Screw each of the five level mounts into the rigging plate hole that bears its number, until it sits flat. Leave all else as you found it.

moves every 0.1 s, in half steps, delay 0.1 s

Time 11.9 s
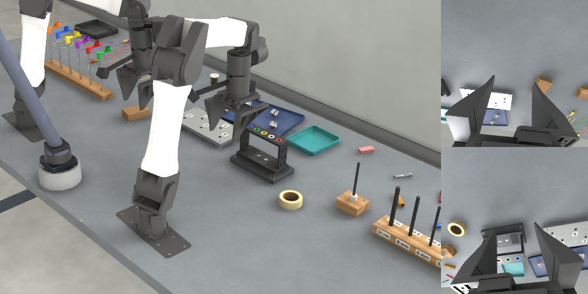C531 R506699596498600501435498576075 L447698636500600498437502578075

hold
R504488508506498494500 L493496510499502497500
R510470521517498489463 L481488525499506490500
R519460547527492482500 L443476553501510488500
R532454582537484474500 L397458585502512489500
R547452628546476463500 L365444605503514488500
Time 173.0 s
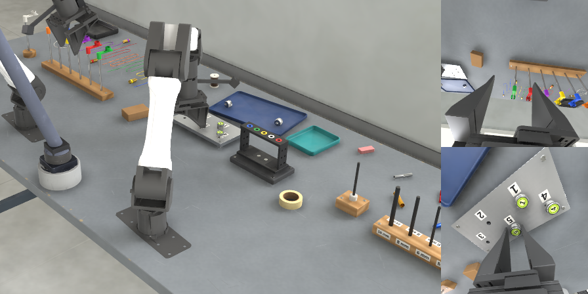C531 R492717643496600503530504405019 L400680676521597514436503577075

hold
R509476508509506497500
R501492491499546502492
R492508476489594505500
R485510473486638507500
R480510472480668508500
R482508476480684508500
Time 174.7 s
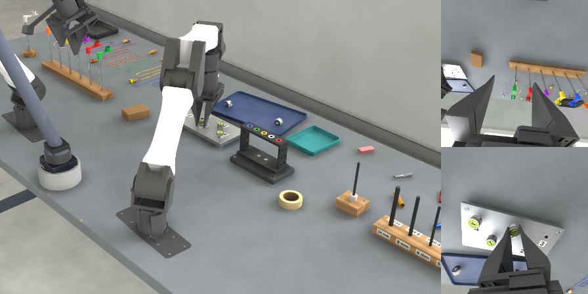C531 R491717643496600505411494546019 L400680676521597514436503577075

R523474544512702503500
R528474541512702503500
R530474537511694502500
R526478522510656499500
R522480510507610497518
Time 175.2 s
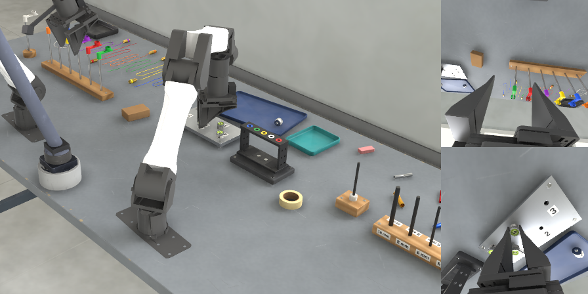C531 R492717644497600505499495600019 L400680676521597514436503577075

R518480505
hold
hold
hold
hold
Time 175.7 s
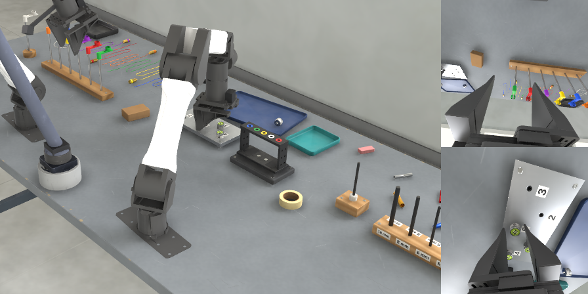C531 R493717644498600504541497591037 L400680676521597514436503577075

hold
hold
R514470507510504492500
R514460507513502492500
R515436510518498491500
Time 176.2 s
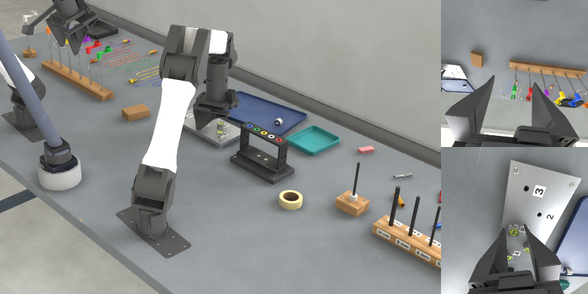C531 R493717644498600505543496590037 L400680676521597514436503577075

R518410512526490486500
R529386524539470481500
R550378536551444474500
R594414543550412461500
R640460550546386449500
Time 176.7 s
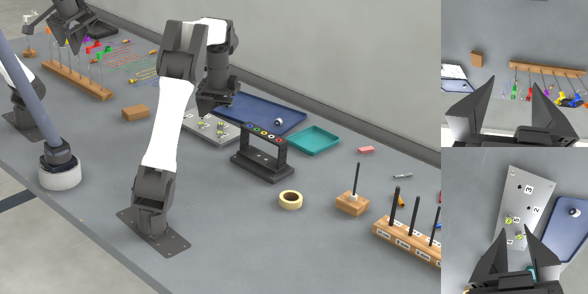C531 R495706646503598518531482593037 L400680676521597514436503577075

R677484556541370431500
R700502557534362417500
R707520554522362402500
R703524549512368395500
R690524540503388398500
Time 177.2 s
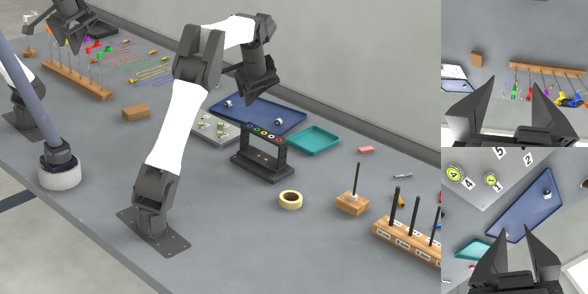C531 R526702653519588545459466584037 L400680676521597514436503577075

R671524532496412408500
R629540523493440435500
R587556515491464460500
R552560508490482479500
R530554506491492489500
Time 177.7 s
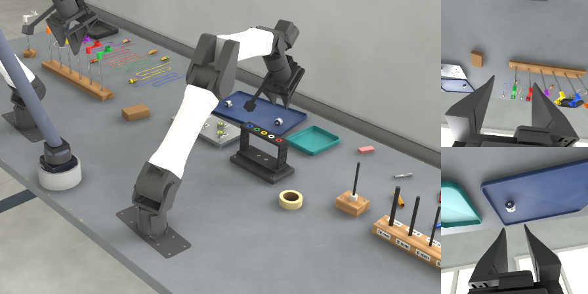C531 R549707656531578554419492558037 L400680676521597514436503577075

R523538506
hold
hold
hold
R509518508503498499500
R498524511505496503500
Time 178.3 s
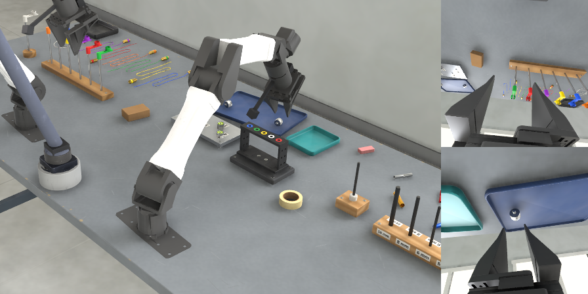C531 R550712656530580552417495556037 L400680676521597514436503577075

R493534507504494505500
R491546503503494507500
R487550498
R488542499501496506500
R493532500502496504500
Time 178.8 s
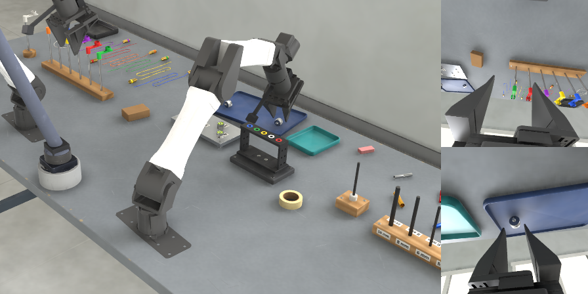C531 R549717655527581552417493555037 L400680676521597514436503577075

R496522502
hold
hold
hold
R499506504503498502500
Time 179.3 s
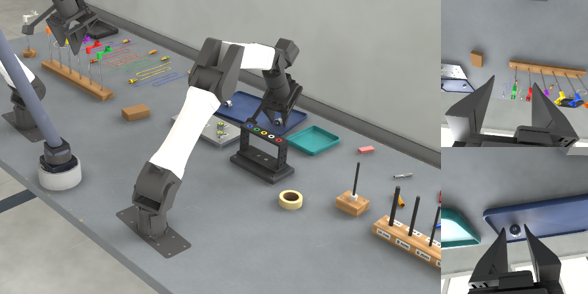C531 R548719655527581552417492555037 L400680676521597514436503577075

hold
hold
R499506504503498502479
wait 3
R499502504
R503474507508498498496
R503446509513498494500
R503430509514498493500
R503418509517496492500
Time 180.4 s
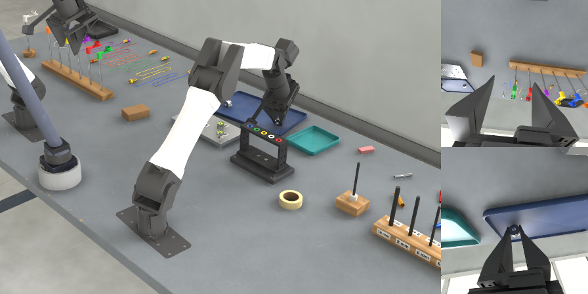C531 R548719655526581553417492554019 L400680676521597514436503577075

R499394509519492489500
R487376506520482484500
R458378494512460482500
R425392483503432478500
R382420472492400476500
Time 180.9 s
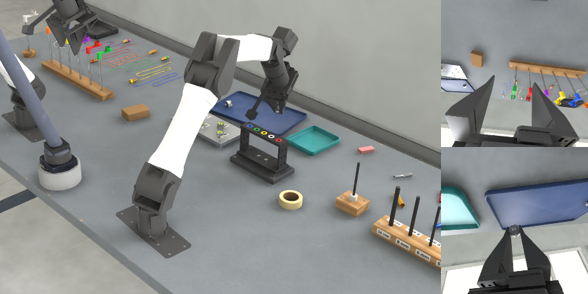C531 R546707655527577558413494548019 L400680676521597514436503577075

R335452462485374476500
R300476453482354476500
R285488448484346477500
R287486441493344478500
R293480439505344482500
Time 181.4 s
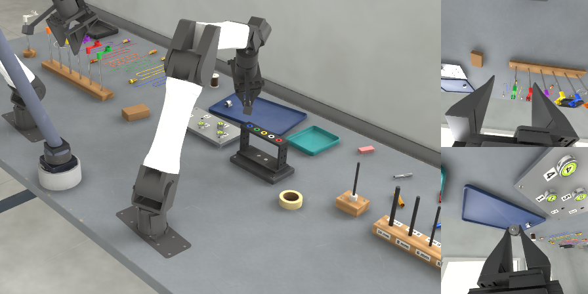C531 R519702649496580559402508482019 L400680676521597514436503577075

R298474439514348486500
R302476440521354490500
R318482445524370497500
R341496447519392503500
R381526452506422509500
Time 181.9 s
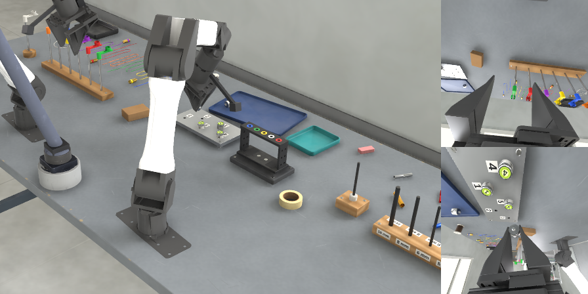C531 R485701640458580543447517417019 L400680676521597514436503577075

R420556458491452511500
R453570466483474511500
R472578474479486510500
R482582483476492511500
R487576491477494509500
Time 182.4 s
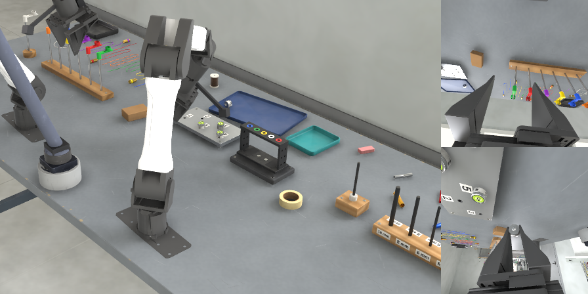C531 R474709635447579529468513406019 L400680676521597514436503577075

R489556495
R488536499488496507500
R491516503
hold
hold
